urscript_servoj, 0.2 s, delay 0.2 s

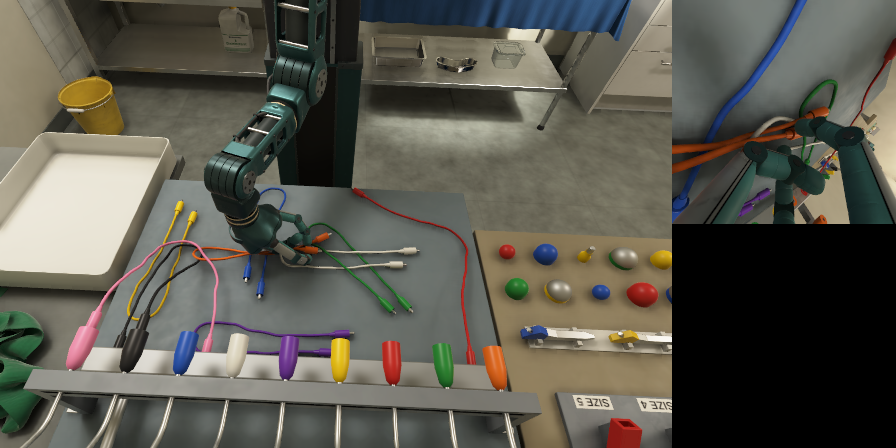R joints 20 0 92 2 -93 -115, 348 0 872, -6 67 -74, -6 74 67, 34, tips 0 30 107, 20 12 152, -20 11 153. Torso joints 824. Base. Camera 780 68 1526, -61 0 -79, -3 100 3
servoj([0.3494, -0.0072, 1.6133, 0.0291, -1.6232, -2.0024])
rq_move(197)
set_thumb([0.000, 0.030, 0.107])
set_index([0.020, 0.012, 0.152])
set_middle([-0.020, 0.011, 0.153])
set_torso([0.824])
set_base([0.000, 0.000, 0.0000])

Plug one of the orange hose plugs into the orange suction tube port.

servoj([0.3449, -0.0060, 1.6036, 0.0295, -1.6134, -1.9961])
rq_move(232)
set_index([-0.006, -0.003, 0.138])
set_middle([0.010, -0.006, 0.134])
set_base([0.000, 0.000, 0.0002])
